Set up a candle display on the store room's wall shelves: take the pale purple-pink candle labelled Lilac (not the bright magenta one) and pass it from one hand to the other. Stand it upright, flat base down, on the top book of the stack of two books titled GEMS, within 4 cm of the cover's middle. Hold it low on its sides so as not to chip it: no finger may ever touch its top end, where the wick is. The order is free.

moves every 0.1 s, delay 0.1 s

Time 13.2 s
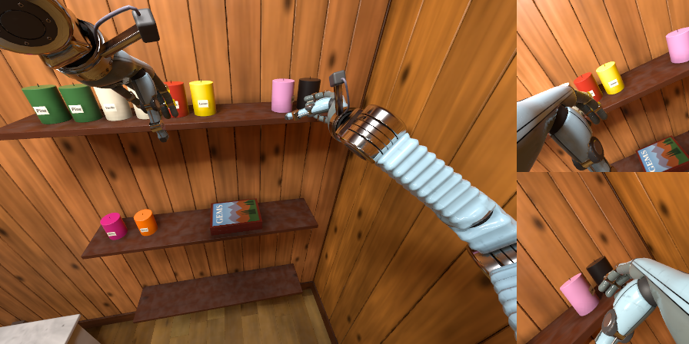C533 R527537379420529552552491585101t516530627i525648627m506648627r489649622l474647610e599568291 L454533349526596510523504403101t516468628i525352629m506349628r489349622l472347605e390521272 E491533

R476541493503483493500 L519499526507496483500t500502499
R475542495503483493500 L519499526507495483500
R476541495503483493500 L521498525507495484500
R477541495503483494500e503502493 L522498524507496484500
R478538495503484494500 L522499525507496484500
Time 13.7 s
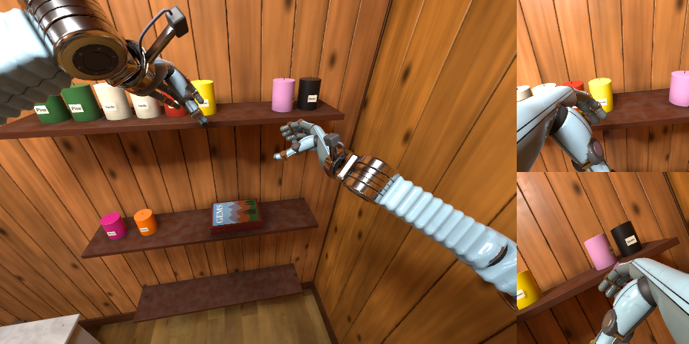C533 R515559373412538527521480596101t516530627i525648627m506648627r489649622l474647610e603575280 L467531364553582524533506406106t516472626i525350628m506349628r489349622l472347605e396529281 E491533

R480535495502486494500 L521500527507496483500
R485526497501490496500 L523501530507495483500
R490516498501494498500 L525502532507495484500
R496508499501497499500 L528503535507496484500
R499503499500499499500 L529505538507496484500
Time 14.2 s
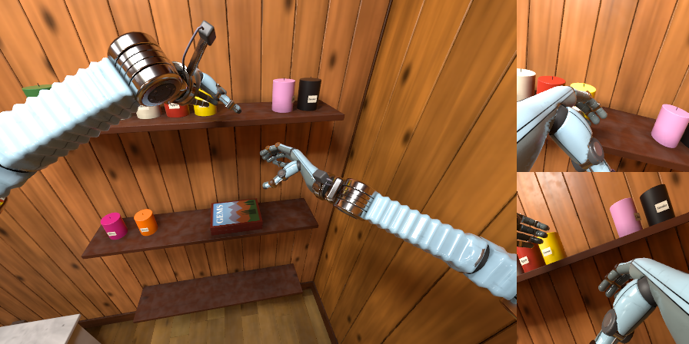C533 R505576370411545508497476597101t516530627i525648627m506648627r489649622l474647610e603575281 L481530381572558537542506409106t516472626i525350628m506349628r489349622l472347605e408540291 E491533

L529506539506496486500e537517518
L528507539506496487500e539514516
L526507537506496488500e540512514
L522507533504496490500
L516505524503497493500
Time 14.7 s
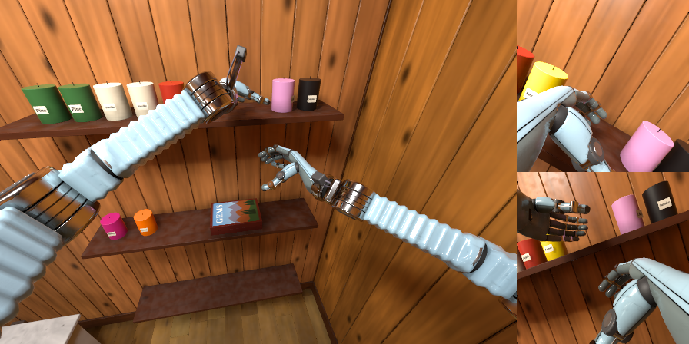C533 R504576370412546508496476597101t516530627i525648627m506648627r489649622l474647610e603575281 L496533401582535546548503412106t516472626i525350628m506349628r489349622l472347605e428548301 E491533

R500499499 L510503514502498496500
L504501506
L500499501501499499500
hold
hold
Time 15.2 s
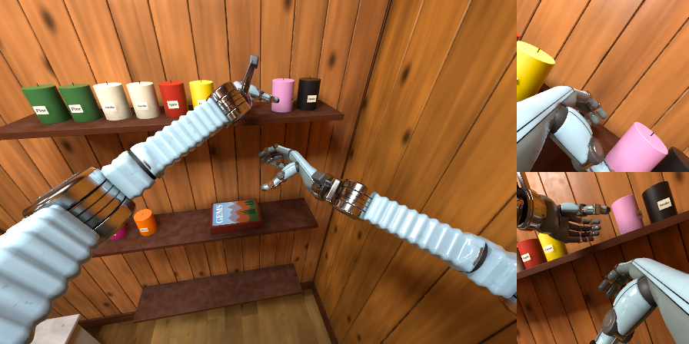C533 R504576370411546508496476597101t516530627i525648627m506648627r489649622l474647610e603575281 L503534411583526550551502414106t516472626i525350628m506349628r489349622l472347605e437550303 E491533

L504501504t500497501i500504500m500504500r500504500l500503501
L509501508t500497502i500500499m500500499
L514501511t500496501i500502501m500501500
L517502514t500499501i500502500m500502500
L518503516t500498500i500502500m500501500
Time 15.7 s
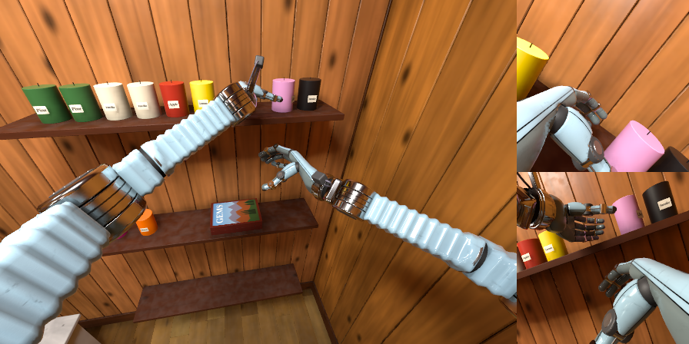C533 R505576370412546508496476597101t516530627i525648627m506648627r489649622l474647610e603575281 L507535414583526550551501414102t516469628i525351627m506351627r489353622l472350606e443549304 E491533

L518503516t500495501i500503500m500502500
L517503515t500500501i500500499
L515502513t500500501i500504500m500505500r500505500l500504500
L511501510t500498499i501500500m500501500
L508501506t500496500i500503501m500501500
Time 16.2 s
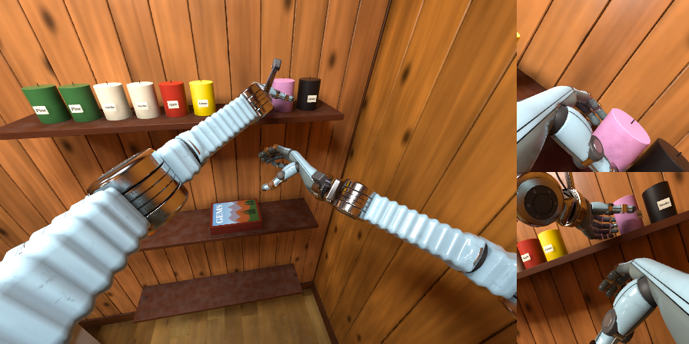C533 R504576370412546508496476597101t516530627i525648627m506648627r489649622l474647610e603575281 L516537423583526549551502414096t516468629i525355627m506354627r489354622l472352607e461542304 E491533

Lt500496498i500502500m500503500
Lt500498501i499503500m500503500
L498499500t500493501i499506501m500504501
Lt500494499i500506500m500507500r500506500l500506500
Lt500494498i501511499m500512500r500512500l500512500
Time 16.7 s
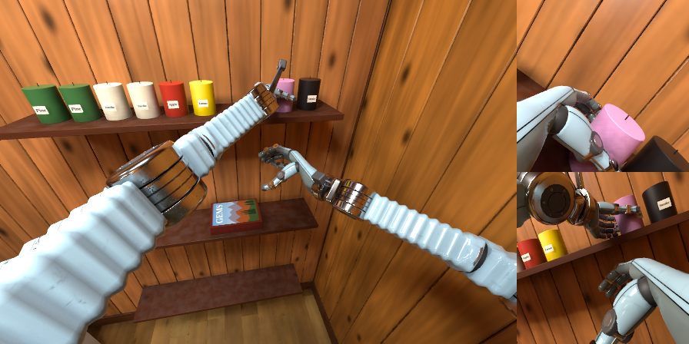C533 R504576370411546508496476597101t516530627i525648627m506648627r489649622l474647610e603575281 L518537425583526550551502414087t516462629i524360628m506358627r489358622l472354606e467540303 E491533

Li501510499m500512500r500512500l500511500
Lt500501500i500499500m501500500r500506500
Lt500495501i499502501m500499500
Lt500489501i499507501m500502500r500502500
Lt500486501i499510501m500504500
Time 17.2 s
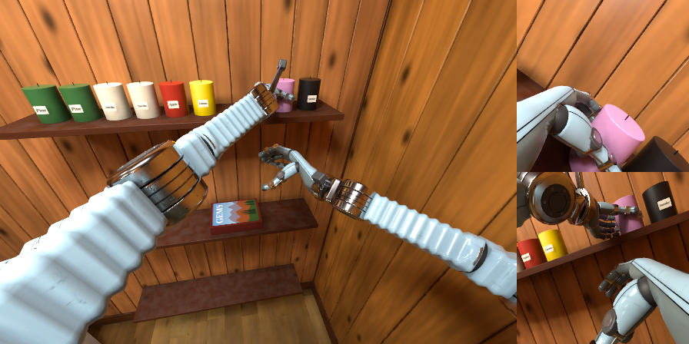C533 R504576370411546508496476597101t516530627i525648627m506648627r489649622l474647610e603575281 L519537425583526550551502414075t516458628i525366628m507366627r489369622l472367607e467540303 E491533

Lm500505500r500503500
Lt501487501i499513500m500507500l500502500
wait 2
L498491498m500507500
L496483494
L491481484
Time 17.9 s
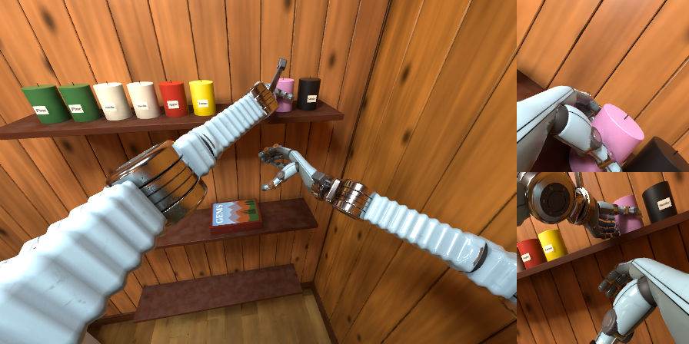C533 R504576370411546508496476597101t516530627i525648627m506648627r489649622l474647610e603575281 L518536424583526550552501414071t516454629i524367628m506367628r489369622l472369607e466539303 E491533

L483485473500501500500e451513503
L475491464500502500500e441517499
L471497458500503500500
L470500455500504500500
L472499455501504500500
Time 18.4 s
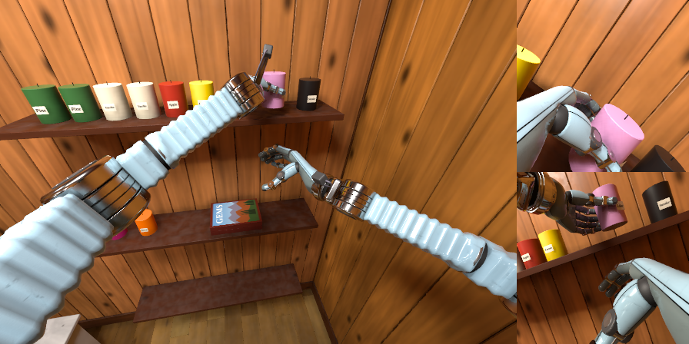C533 R505576370411546508496476597101t516530627i525648627m506648627r489649622l474647610e603575281 L508530409583526549551501414070t516454629i524367628m506367628r489369622l472369607e441547303 E491533

L473502456501504500500e452514483
L473506456500504500500
L474515458499504500500
L476523461500504500500
L481533467500504500500
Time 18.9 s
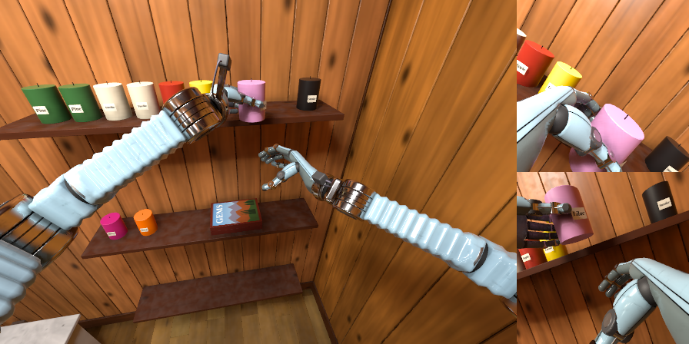C533 R505576370411546508496476597101t516530627i525648627m506648627r489649622l474647610e603574281 L492534385585526545546502411070t516454629i524367628m506367628r489369622l472369607e415557294 E491533

L487541474500504500500e476528472
L494547482500504499500e484530474
L498550489e492531477
L500547494500502500500
L502539496500502500500
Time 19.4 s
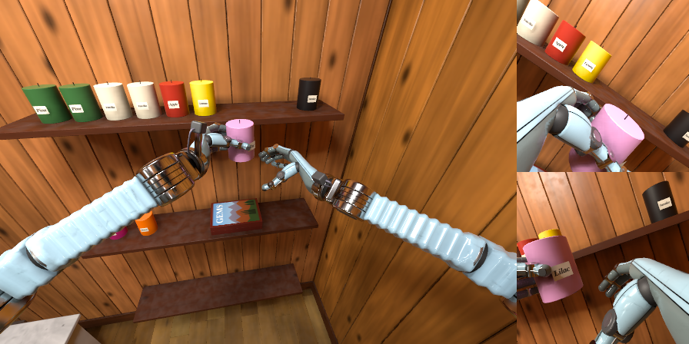C533 R505576370412546508496476597101t516530627i525648627m506648627r489649622l474647610e603575281 L486557372588526540541502409070t516454629i524367628m506367628r489369622l472369607e404574279 E491533

L501529497
L500519497500501500500
L500509498
hold
hold
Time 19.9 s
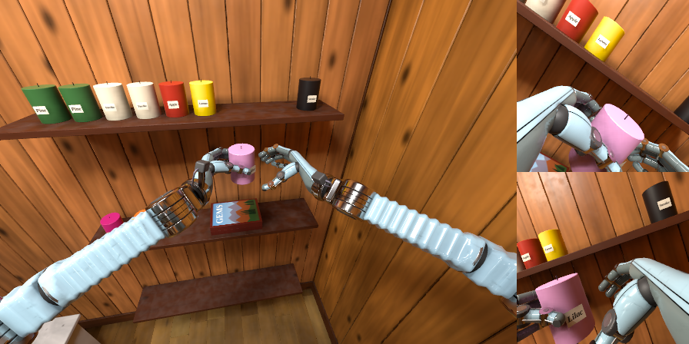C533 R505576370412546508496476597101t516530627i525648627m506648627r489649622l474647610e603575281 L486572371589526538539502408070t516454629i524367628m506367628r489369622l472369607e405583273 E491533

hold
hold
hold
L500498499
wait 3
R500501499 L500500499
R500504499e498509499 L499504499e506515497
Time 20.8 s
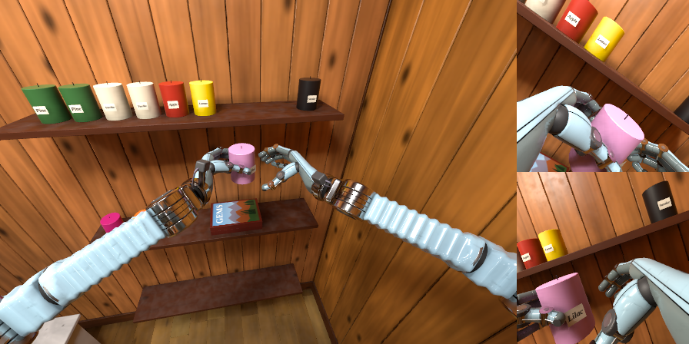C533 R504576370411546508496476597101t516530627i525648627m506648627r489649622l474647610e603575281 L487571371589526538539502408070t516454629i524367628m506367628r489369622l472369607e405583273 E491533

R500509500e497518498 L499510499e512529494
R500515500e497524498 L500515499e514536494
R500519500e497528498 L500518499e515538495
R500524499e496531497 L500523499e516540494
R500526499e495533496 L500526499e517541492
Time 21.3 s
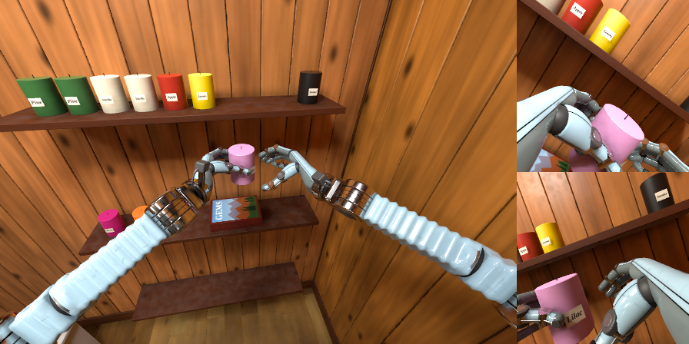C533 R505577370412546508496476597101t516530627i525648627m506648627r489649622l474647610e602578280 L486572371589526538539502408070t516454629i524367628m506367628r489369622l472369607e411591270 E491533

R500523499e496529497 L500523499e514535494
R500520499e498525498 L500519500e511529497
R500519499e498524499 L500519500e510527498
R499520499e498525499 L500520499e510528497
R499519499e498524500 L500518499e509527498
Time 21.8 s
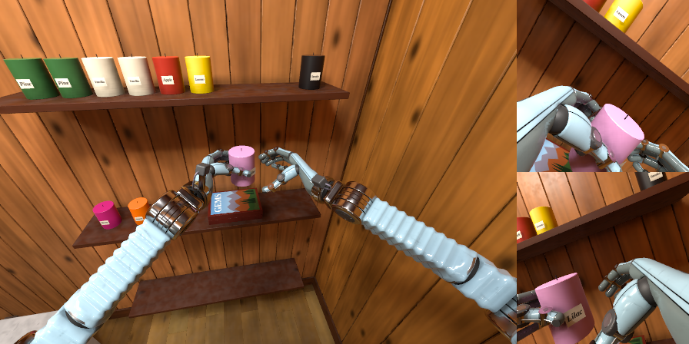C533 R505578370411546508496476597101t516530627i525648627m506648627r489649622l474647610e600582278 L486573371589526538539502408070t516454629i524367628m506367628r489369622l472369607e418599267 E491533

R500519500e498524499 L500518499e509526499
R500520500e498524499 L500520499e509526498
R500521499e498524499 L500520499e509527497
R500520499e498525498 L500520499t500490500i500513500r500504501e509526498
R500518499e498524499 L500518499e509525499
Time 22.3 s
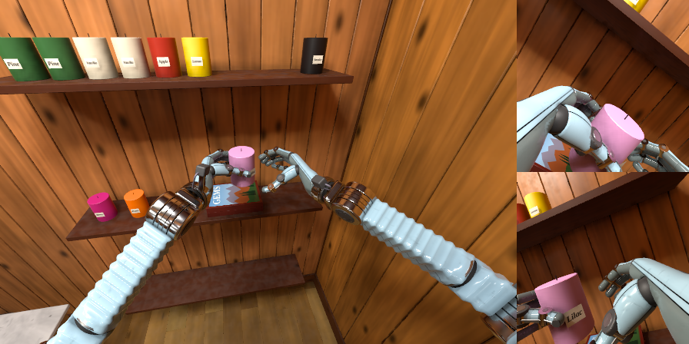C533 R505578370412546508496476597101t516530627i525648627m506648627r489649622l474647610e599586278 L486573370589526538539502408070t516454629i524367628m506367628r489369622l472369607e422604265 E491533

R500519499e498524499 L500518500e509525499
R500520499e498524499 L500519499e509525499
R500520500e498524500 L499519499e509525499
R499519500e497525500 L500519499e511526499
R499520500e496527499 L500520500e513527498
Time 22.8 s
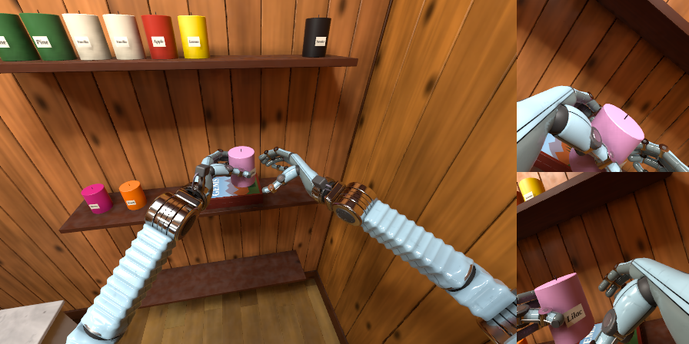C533 R505578369412546508496476597101t516530627i525648627m506648627r489649622l474647610e598587277 L486573370589526538539502408071t516454629i525367628m506367628r489370623l472369607e427605264 E491533

R500519499e496526498 L500518500e514526499
R500515499e497524499 L500515499e513524500
R500510499e497521501 L500509498e513520502
R500505499e497514500 L500504499e513513501
Le509504499
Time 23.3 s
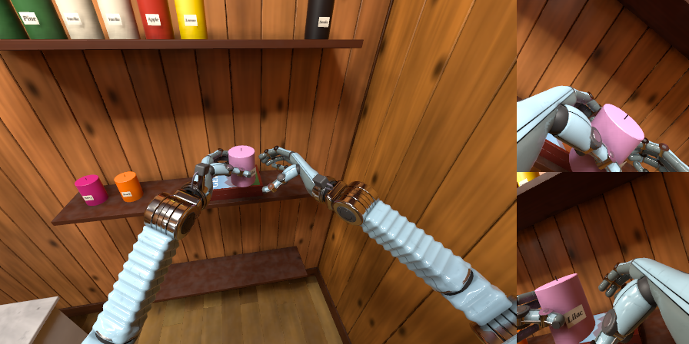C533 R505577368411546508496476597101t516530627i525648627m506648627r489649622l474647610e596590276 L487572369589526538539502408071t516454629i525367628m506367628r489370623l472369607e434609263 E491533

hold
hold
hold
R498500500i500498500m500499500r500499500
R494500500t500501502i500499500m500501500r500498500l499502497 L500499499
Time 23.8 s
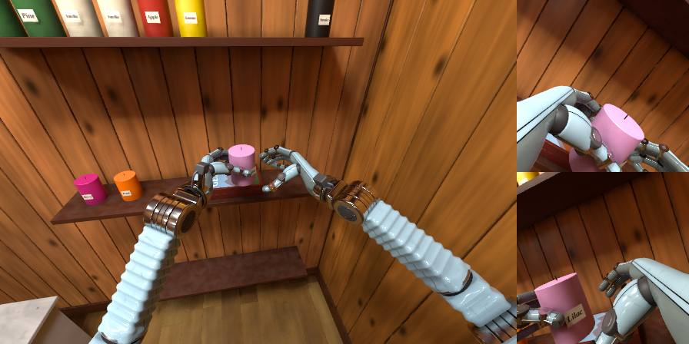C533 R505576368412546508496476597101t516530627i525648627m506648627r489649622l474647610e596590275 L487572369589526538539502408071t516454628i525367628m506367628r489370623l472369607e437609262 E491533

R489500500t500503501i500498501m500499500l499502497
R484500501t500503502i500499501l499503497
R480500502i500499500l499504496
R480500502t500500501l499504496
R481500501t500500499i500496500m500495500r500496500l499502496
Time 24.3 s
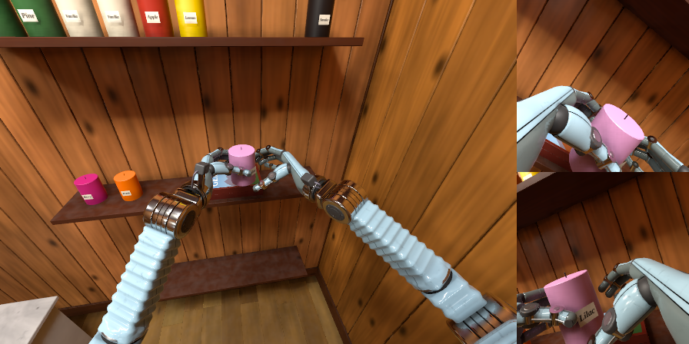C533 R498577369411546507496476597097t516533629i525646628m506647627r489647622l474646610e589594278 L487572369589526538539502408071t516454628i525367628m506367628r489370623l472369607e437609262 E491533

R485500501500500501500t500503499i501500500m500499500l499499496
R490500500t500504499i500498500m500499500
R495499500t500504499i500498500m500498500r500499500
Rt500502501i500497501l499500499
R500500499t500507501i500494501m500496500
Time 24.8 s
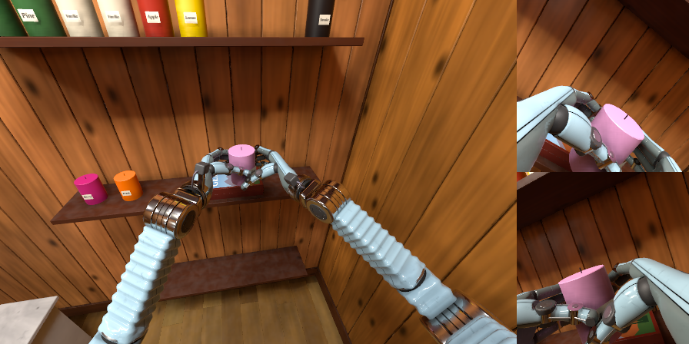C533 R491577370411545508496476597092t516535628i525643628m506644627r489643622l473645607e583597281 L487572369589526538539502408071t516454628i525367628m506367628r489370623l472369607e437609262 E491533

Rt500498499i500499500m500499500r500495500l500495500
Rt500502499i500497500m500499500r500494500l500495500
Rt500504499i500492499m500490500r500490500l500491500
Rt500508500i500490499m500488500r500488500l500489500
Rt500509500i500501499m500488500r500490500l500490500
